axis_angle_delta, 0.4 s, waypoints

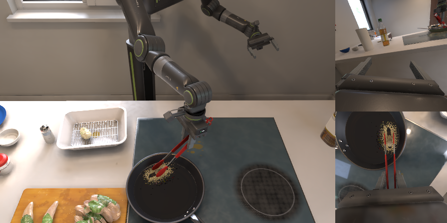R 670 -459 125, -2 -11 -99, -96 28 -1, 26. L 543 305 77, 81 -59 -7, -58 -76 -30, 110. Camera 1017 -910 844, -49 50 -71, 71 70 0

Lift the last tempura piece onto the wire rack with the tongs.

right position: 0.0 0.1 0.3; rotation: -0.89 0.24 -0.38 0.5; gripper: 2.4
left rotation: -0.11 -0.98 0.15 0.1
